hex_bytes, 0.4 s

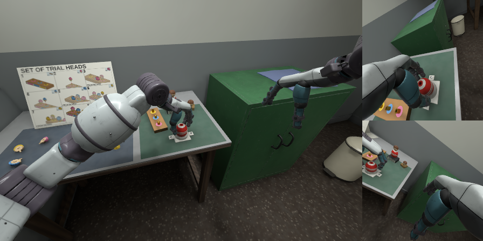R 351 275 410, 0 100 0, -19 0 98, 119, tips 21 -14 152, 30 130 154, 6 130 155. L -1 415 489, 0 100 0, -64 0 -77, 61, tips 21 -17 153, 34 -99 155, 9 -98 154. Base. Camera 474, 0 61 79, 100 0 0

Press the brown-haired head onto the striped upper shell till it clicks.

8008008008008008000008008008008008008008008008007B277C53B8048047997FC800800800800800800800800800800800800
